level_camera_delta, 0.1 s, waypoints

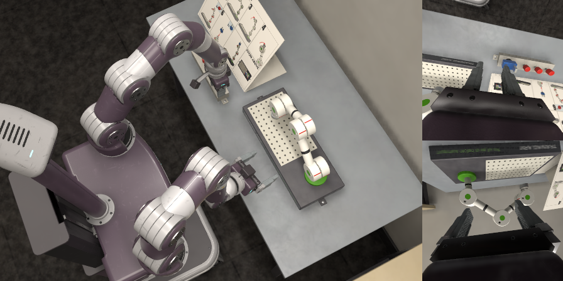R 98 1398 420, 68 51 52, -62 2 79, 94. L -47 1438 725, 0 100 0, -44 1 90, 42. Base. Camera 1619, -5 94 34, 100 5 0

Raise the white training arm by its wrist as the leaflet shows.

R500510550505499483500 L492514547501500500500 B500500500
